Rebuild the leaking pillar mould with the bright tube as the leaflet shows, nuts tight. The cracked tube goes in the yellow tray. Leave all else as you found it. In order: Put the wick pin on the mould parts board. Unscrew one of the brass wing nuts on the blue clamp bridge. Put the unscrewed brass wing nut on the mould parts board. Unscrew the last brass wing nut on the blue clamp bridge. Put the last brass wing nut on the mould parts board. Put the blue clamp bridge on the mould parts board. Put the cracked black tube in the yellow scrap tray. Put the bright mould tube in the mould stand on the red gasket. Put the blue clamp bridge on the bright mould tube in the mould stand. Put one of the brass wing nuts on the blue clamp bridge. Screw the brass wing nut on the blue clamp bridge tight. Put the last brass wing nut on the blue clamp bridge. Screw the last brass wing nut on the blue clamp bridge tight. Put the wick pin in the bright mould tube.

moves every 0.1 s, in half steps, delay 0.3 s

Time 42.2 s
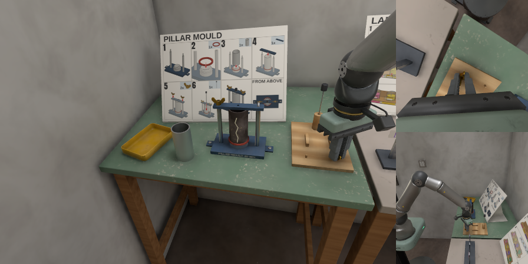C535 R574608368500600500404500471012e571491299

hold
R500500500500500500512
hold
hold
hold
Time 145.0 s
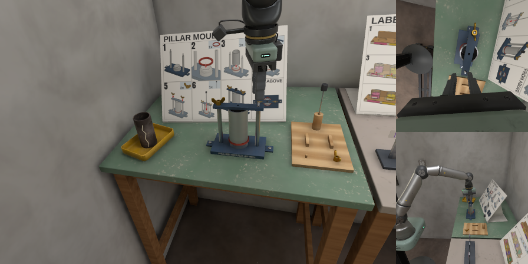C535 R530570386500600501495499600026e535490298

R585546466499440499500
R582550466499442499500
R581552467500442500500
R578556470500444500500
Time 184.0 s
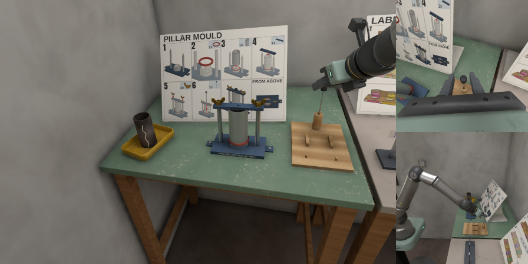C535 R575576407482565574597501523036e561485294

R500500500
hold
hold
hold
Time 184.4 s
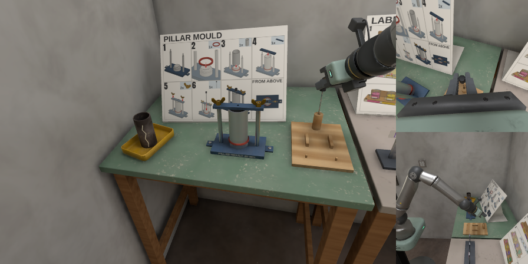C535 R575576406482565574597501523015e561485294

R500486500
R500468500
R500448500
R500434503
R491428502
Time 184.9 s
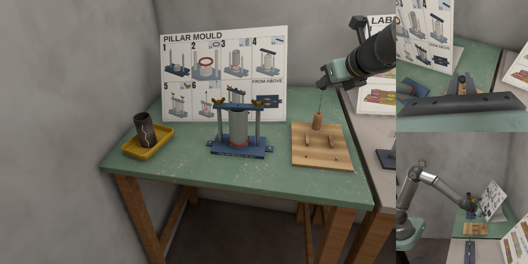C535 R575574407482565574597501523015e561485293

R477430499500496500500
R451432491499488499500
R426438484497480500500
R409444480500478500500
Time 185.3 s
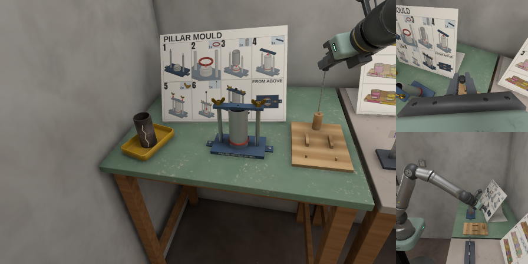C535 R574560407482565574597501523015e558481288

R403452480501478501500
R399458478501476501500
R396464478501476501500
R396468478501476501500
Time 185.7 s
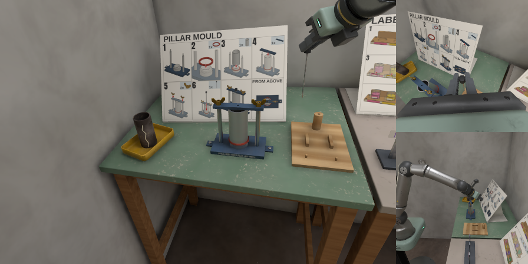C535 R557546403472565570593500537015e554478280

R396472478503476503500
R402480478503478503500
R410490479504482502500
R434504484
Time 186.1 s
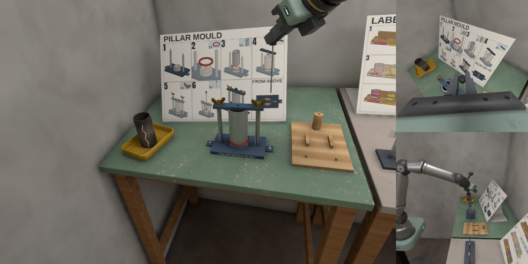C535 R534538398459564565585501553015e551475274

R459516491501496501500
R480522496
R494524500
R500514500
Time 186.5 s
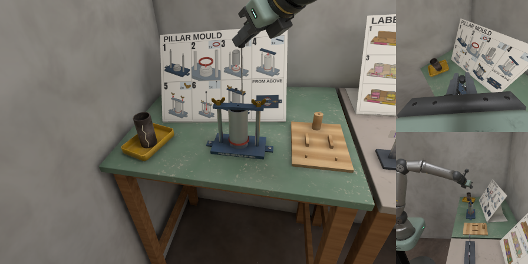C535 R517538394452562562579500561015e548475272

hold
hold
R500508500499498499500
R499520499
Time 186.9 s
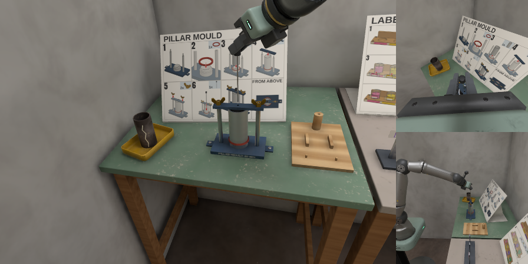C535 R516541394451562561578501562015e548475273

R499532501
R500542500499500501500
R500556500
R500564500e495510524
R500566500
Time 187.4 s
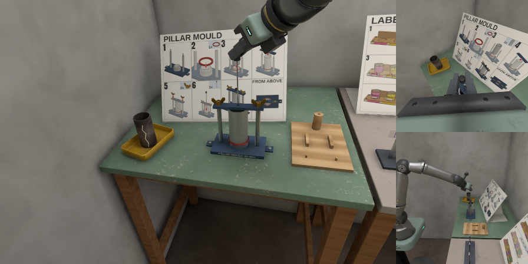C535 R515545394451563560578500563015e548475275

R499564499
R500558500
R500552500
R500542500
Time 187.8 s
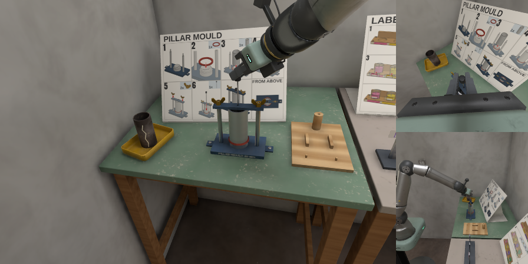C535 R515559394451563560578501563015e548478280

R500534500
R500526500
R500516500
R501508499
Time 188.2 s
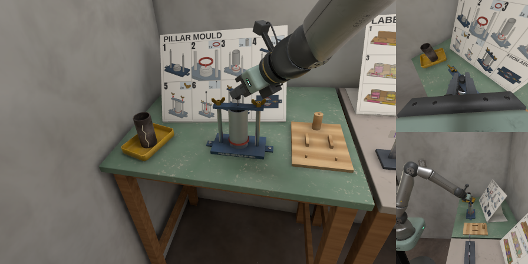C535 R515570394451563560578501563015e548480286

hold
hold
hold
R500500500500500500516
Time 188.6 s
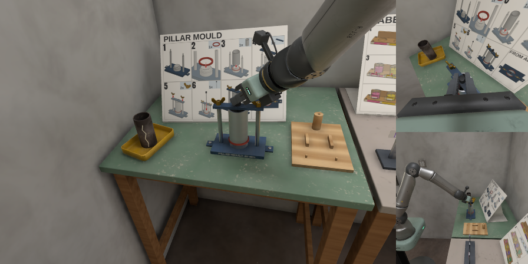C535 R515574394451563560578501563015e548481288

hold
hold
hold
hold
hold
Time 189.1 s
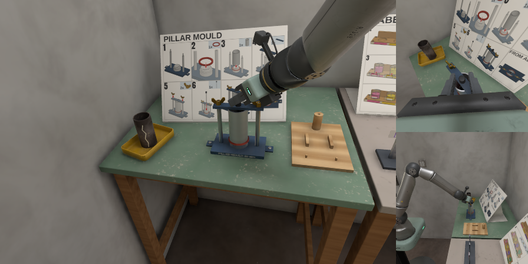C535 R515574394451563560578501563031e548481288

R506492492
R514480482500500500510
R520468474
R523460471500500500534
R524450473
R522446474500500500511
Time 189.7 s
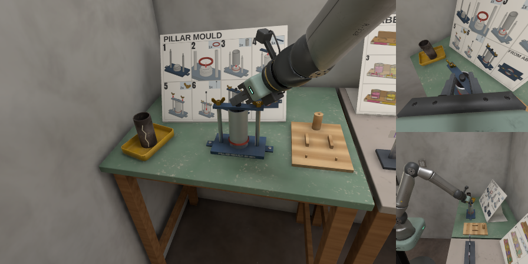C535 R517572392451563560578501563035e549480285

R515456481
R510472488
R504488496
R501496499
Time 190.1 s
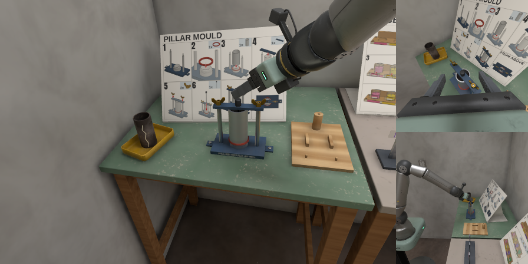C535 R522562386451563560578501563080e550476275

hold
hold
hold
hold
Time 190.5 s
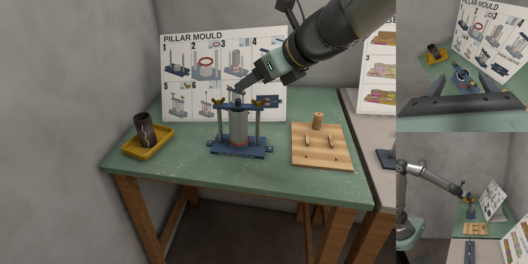C535 R523558384451563560578501563080e551474272

hold
hold
hold
hold
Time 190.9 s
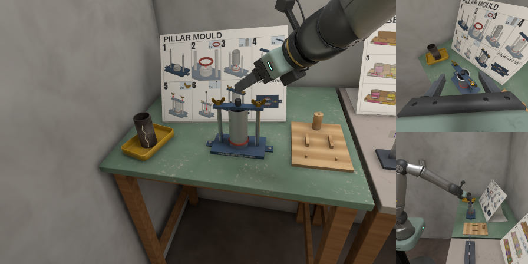C535 R523558385451563560578501563080e551475272

hold
hold
hold
hold
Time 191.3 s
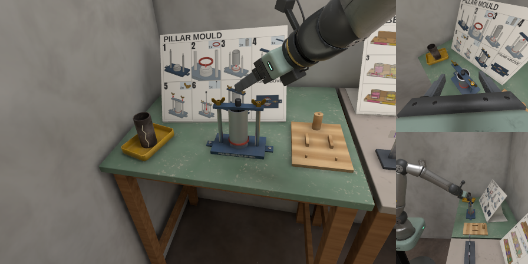C535 R523558385451563560578501563080e551475272

done
